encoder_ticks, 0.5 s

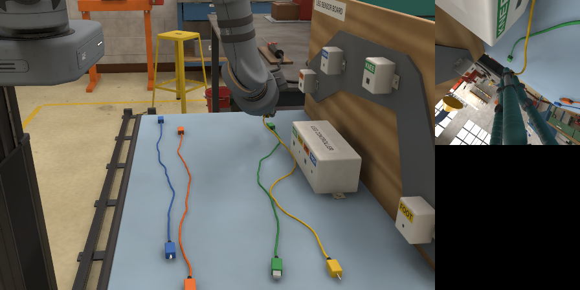R joints 67 -84 74 94 -47 -60 119, 547 204 82, 25 80 -54, -16 -51 -84, 20. Torso joints 860. Base. Camera 414 -881 460, 1 91 -40, 100 -1 0
2811,1087,2893,3115,1518,1367,3398,20,860,0,0,2048

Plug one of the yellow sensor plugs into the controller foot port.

2987,902,2865,3245,1866,1310,3298,0,860,0,0,2048
